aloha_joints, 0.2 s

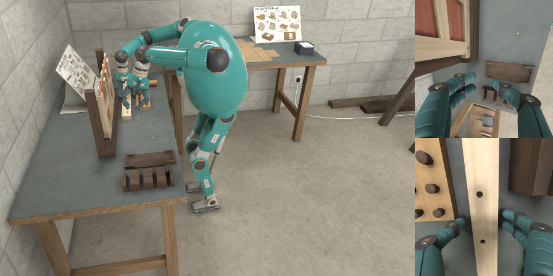R joints 67 54 -59 104 71 -88 62, 453 -182 796, -1 0 -100, 100 -1 -1, 66, tips 0 -42 145, 12 41 147, -12 41 146. L joints 115 114 -95 126 96 -72 35, 400 400 1023, 29 -1 -96, -96 2 -29, 27, tips 0 23 146, 12 -22 147, -12 -22 147. Torso joints 455. Base. Camera 349 1659 1703, -18 -80 -57, -98 21 1
[2.007, 1.991, -1.653, 2.205, 1.684, -1.254, 0.606, 0.22, 0.000, 0.023, 0.146, 0.012, -0.022, 0.147, -0.012, -0.022, 0.147, 1.176, 0.935, -1.038, 1.815, 1.240, -1.535, 1.090, 0.52, 0.000, -0.042, 0.145, 0.012, 0.041, 0.147, -0.012, 0.041, 0.146, 0.455, 0.000, 0.000, 0.000]

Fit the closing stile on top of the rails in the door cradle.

[2.007, 1.990, -1.653, 2.205, 1.684, -1.254, 0.606, 0.22, 0.000, 0.023, 0.146, 0.012, -0.022, 0.147, -0.012, -0.022, 0.147, 1.165, 0.923, -1.046, 1.803, 1.221, -1.521, 1.087, 0.52, 0.000, -0.042, 0.145, 0.012, 0.041, 0.147, -0.012, 0.041, 0.146, 0.455, 0.000, 0.000, 0.000]
